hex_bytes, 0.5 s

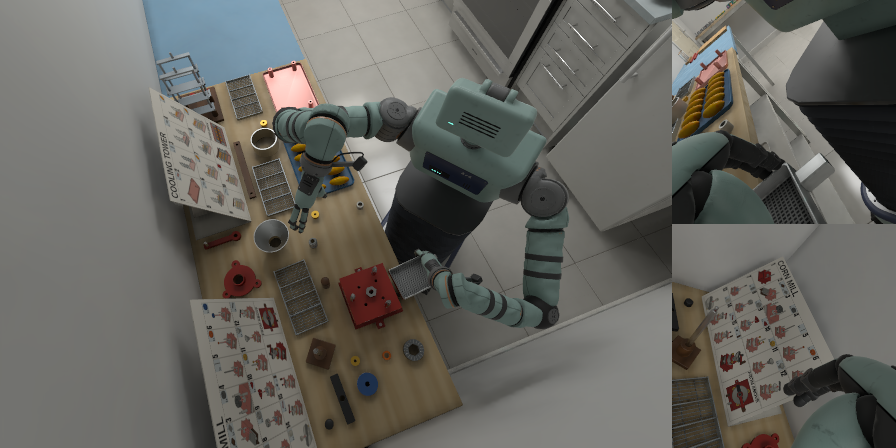R -74 690 320, 0 100 0, -55 0 -83, 81, tips 13 -10 103, 18 89 104, 3 90 105. L 248 984 268, 11 99 7, 45 1 -90, 81, tips 12 17 100, 19 -88 105, 4 -88 106. Base. Camera 1047, -3 92 39, 100 3 0

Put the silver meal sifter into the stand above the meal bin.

80080080080080080000080080080080080080080080080078C7F17EB7EC8137BC0AC80E8078008008008007FB7EF804800800800
